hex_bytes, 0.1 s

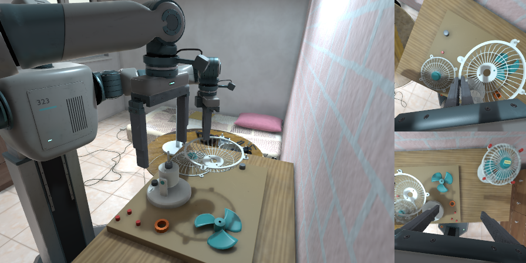R -68 248 452, 0 100 0, -52 0 -85, 128. L 45 374 788, 0 100 0, 27 0 -96, 6. Base. Camera 611, 1 41 91, 100 -3 0

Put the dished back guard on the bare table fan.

8008008008008008000007458136FC7FD8039EAFFF800800800
